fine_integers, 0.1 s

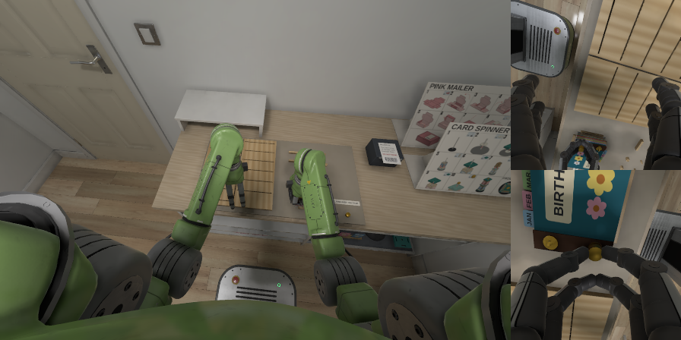R 440 -122 67, 0 0 -100, -98 -18 0, 12, tips 18 -14 146, 18 14 146, -18 5 143, -18 -6 143. L 415 111 167, 0 0 -100, 97 26 0, 126, tips 18 74 147, 18 -75 147, -18 -74 147, -18 74 147. Base. Camera 100 6 816, 51 5 -86, 10 -99 0
43971,-12219,6728,24128,-20083,68,1170,1825,-1416,14563,1842,1354,14572,-1842,477,14284,-1842,-589,14271,41537,11060,16708,19105,24901,8,12610,1849,7375,14695,1842,-7451,14684,-1842,-7419,14695,-1842,7418,14711,0,0,0

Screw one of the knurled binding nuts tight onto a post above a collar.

44968,-12230,6669,18167,-25729,45,3,1825,4,13947,1842,-838,13573,-1842,-835,13569,-1842,611,13671,41551,11099,16693,19097,24892,12,12610,1848,7368,14699,1842,-7443,14690,-1842,-7396,14711,-1842,7392,14728,21,7,2
